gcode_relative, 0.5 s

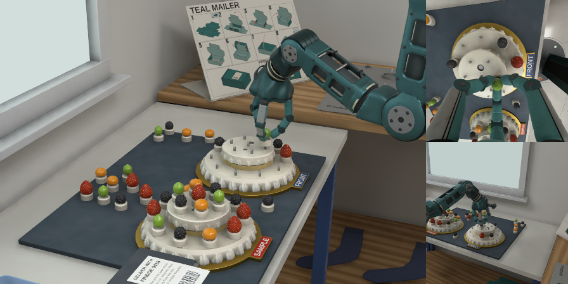R 435 -54 127, 11 -4 -99, -94 32 -12, 16, tips 0 -15 152, 14 8 152, -14 8 152. Base. Camera -253 1100 684, 54 -74 -40, -81 -59 1

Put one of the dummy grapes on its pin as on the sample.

G91 G1 X0.0 Y-0.3 Z-11.7 A0.0 B0.0 C0.0 S0.8
